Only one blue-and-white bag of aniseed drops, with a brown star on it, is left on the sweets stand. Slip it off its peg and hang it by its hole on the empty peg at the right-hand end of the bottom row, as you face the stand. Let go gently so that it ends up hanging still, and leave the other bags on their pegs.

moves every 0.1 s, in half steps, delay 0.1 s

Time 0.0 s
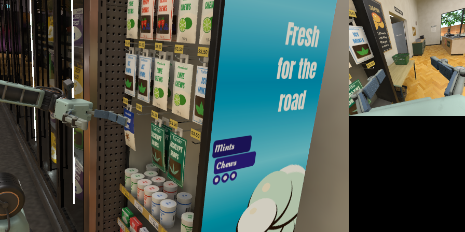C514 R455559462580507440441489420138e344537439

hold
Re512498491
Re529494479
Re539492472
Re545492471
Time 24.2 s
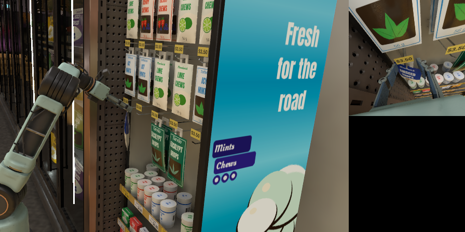C514 R448575592568555549558500418063e419536472

R483496492500510500500e487496513
R486500495500508500500
hold
hold
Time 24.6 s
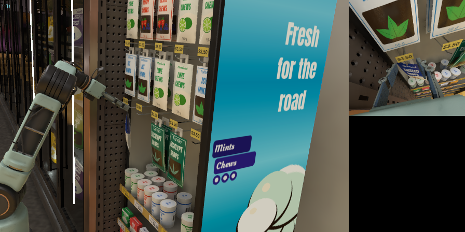C514 R446575591571554545554500416063e417535474

hold
R498500499
hold
R502500501
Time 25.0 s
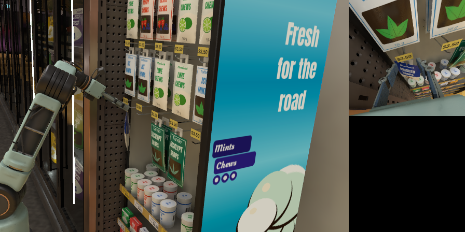C514 R446575590571554545554500416063e417535474

R514500508
R523498516
R532498520
R536498523
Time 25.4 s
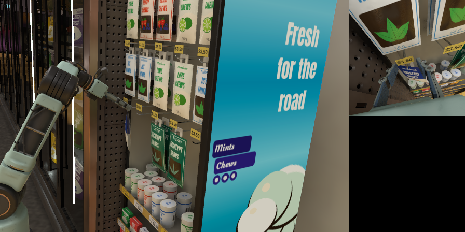C514 R450574593571555545553500415063e419536476

R536500523
R532504520
R520514513
R505522504
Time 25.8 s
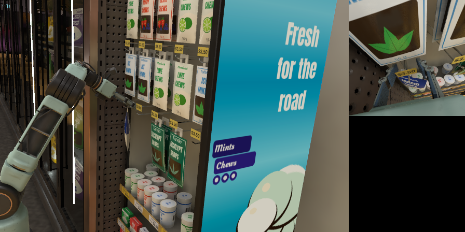C514 R456575597571555545553500415063e422538479

R494516495
R489506491500498500500
R487500490
R486500492500496500500
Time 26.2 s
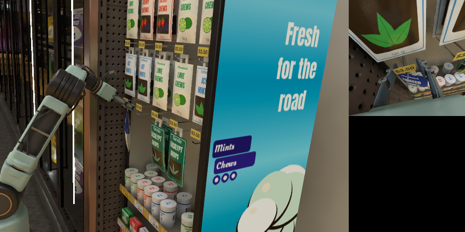C514 R455578596570555545554500416063e422538478

R486502492500496500500
R486502492500496500500
R489500491
R489500494500498500500
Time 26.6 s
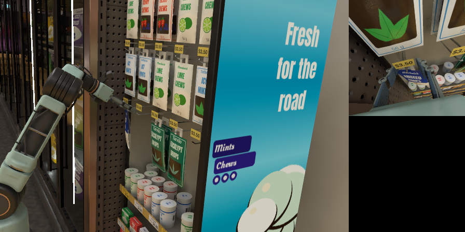C514 R452578595569554547556500417063e421537475

R491500495e505502494
R492500494499498502500e505502494
R495502496
R497502498
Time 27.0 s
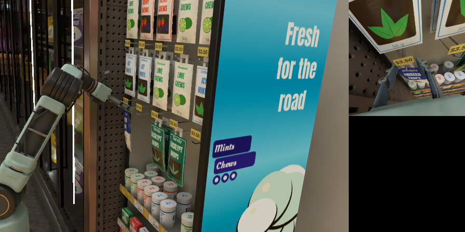C514 R450578593568555548558500418063e421537474

hold
hold
hold
R498498499
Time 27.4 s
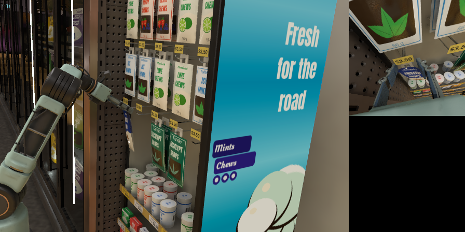C514 R450578593568555548558500418063e420537473

R495494496
R494492495
R494490495
R492488497500502500500
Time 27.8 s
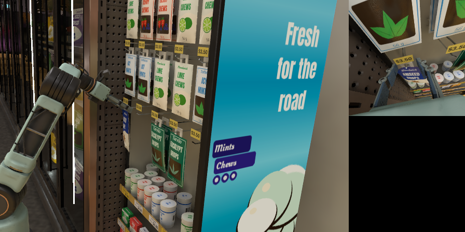C514 R449577592568555548558500418063e420536473

R492486497501506498500
R488492493501506498500
R485498491500506500500
R489500491
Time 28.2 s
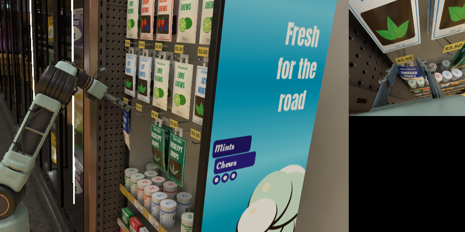C514 R446575591571554546554500416063e417535473

R494500498
hold
hold
R500502503500504500500
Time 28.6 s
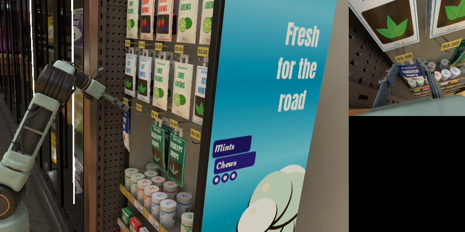C514 R446575590571554545554500416063e416535473

R500502503500508500500
R499502504500510500500
R500502503500510500500
Re506506515
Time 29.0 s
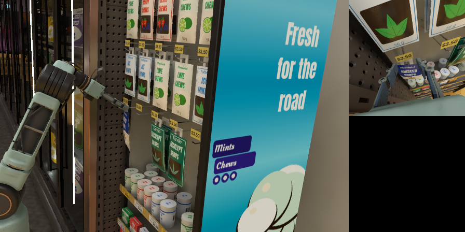C514 R446575591573554541549500413063e415535476

R500502500500502500500
hold
hold
hold
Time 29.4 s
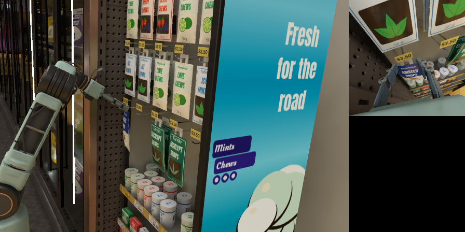C514 R446575591574554539547500412063e416536478

R503498500
R503498500502502501500
hold
R500500500
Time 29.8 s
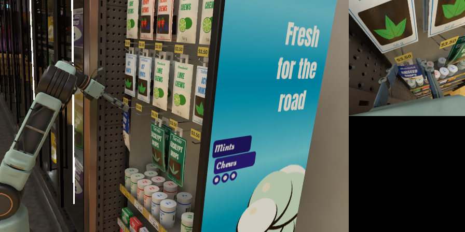C514 R446575591574555539546501411063e416536478

hold
hold
hold
hold
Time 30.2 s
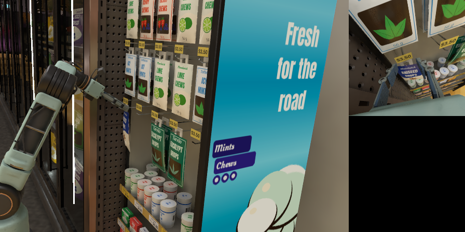C514 R446575591574555539546501411063e416536478

hold
hold
R492504497498496499500
R486508495498494499483
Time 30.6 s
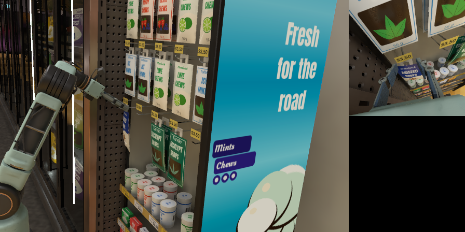C514 R446575591574555539546501411063e416536478

R488512493498494499500
R491514495498494499500
R496510499500496500500
hold
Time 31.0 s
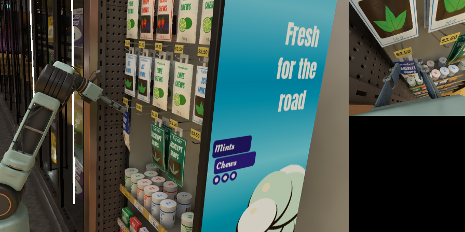C514 R443578590573554542551500414046e415535475

hold
R500500500500500500487
hold
hold
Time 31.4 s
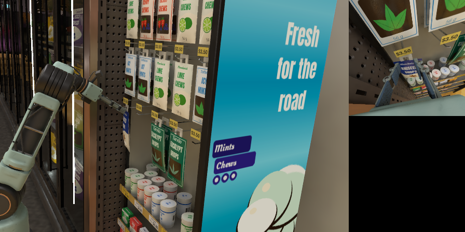C514 R443578590572554543551500414044e415535475

hold
hold
R503500502
R506500502
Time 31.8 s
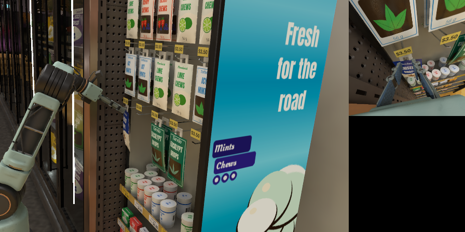C514 R443578590572554543551500414033e415535475

R508502503
R508500503
R506500505
R508500506
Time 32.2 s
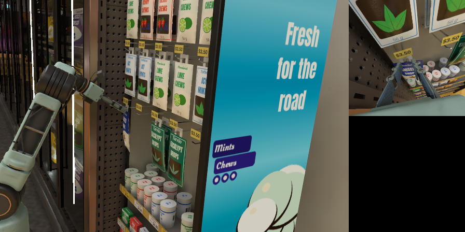C514 R445578591572554543551500414033e416535476

R506500505
R505500504
hold
hold
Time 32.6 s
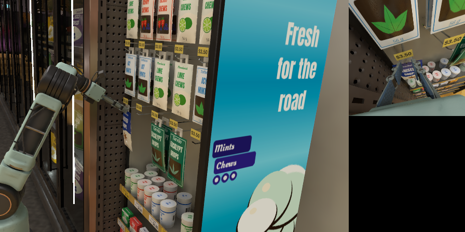C514 R446578592572554543551500414033e417536476

hold
hold
hold
R500500500500500500525
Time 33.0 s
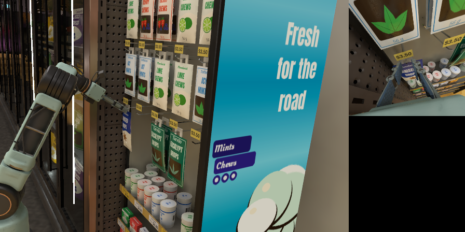C514 R446578592572554543551500414033e417536476

R498498499
R497496498
hold
R500496500
